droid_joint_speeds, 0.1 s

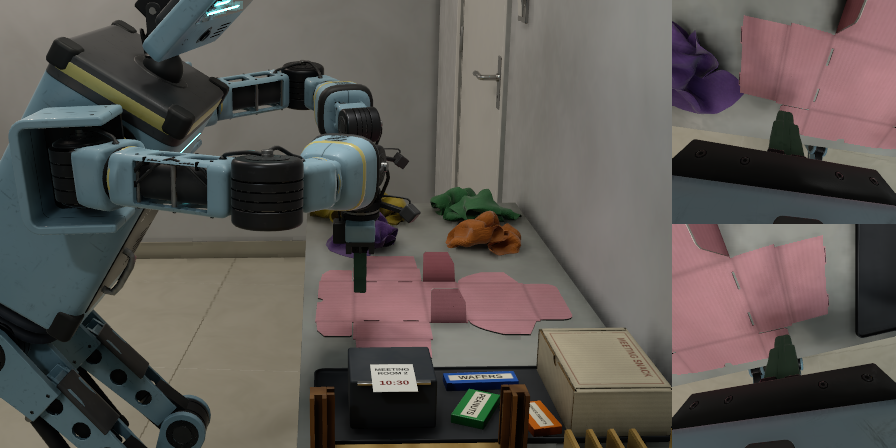R joints 125 32 -97 107 91 -84 72, 483 -117 96, 0 0 -100, 4 -100 0, 0. L joints 126 47 -99 115 90 -83 71, 467 201 97, 1 0 -100, 4 -100 0, 0. Torso joints 342. Base. Camera 553 -1576 662, -7 95 -30, 100 7 0

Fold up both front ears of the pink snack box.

[-0.23, 0.25, -0.07, 0.43, -0.28, 0.10, 0.21, 1.00, -0.20, 0.26, -0.15, 0.39, -0.30, 0.16, 0.16, 1.00, 0.026, 0.000, 0.000, 0.00]
